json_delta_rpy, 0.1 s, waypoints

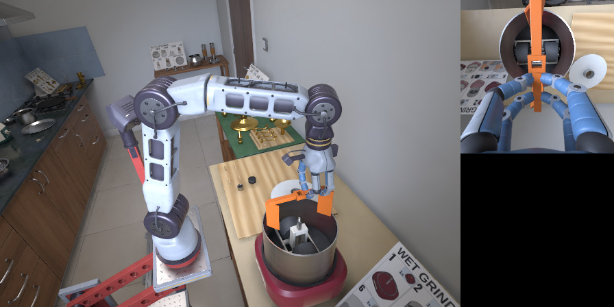R 716 -204 362, -1 -1 -100, 3 100 -1, 7, tips 18 -11 145, 18 12 146, -18 11 146, -18 -12 146. Base. Camera 419 -671 870, 14 81 -56, 96 -25 -12

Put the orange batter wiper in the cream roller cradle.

{"arm": {"position": {"x": 0.9, "y": -1.5, "z": -61.5}, "rotation": {"roll": 0.0, "pitch": 0.0, "yaw": 0.4}, "grip": 0.00, "thumb": {"thumb_x": 0.0, "thumb_y": 29.7, "thumb_z": -18.8}, "index": {"index_x": 0.0, "index_y": -42.9, "index_z": -30.9}, "middle": {"middle_x": 0.0, "middle_y": -41.9, "middle_z": -30.9}, "ring": {"ring_x": 0.0, "ring_y": 42.8, "ring_z": -30.9}}, "base": {"forward": 0.1, "left": -0.4, "turn_left": 0.0}}
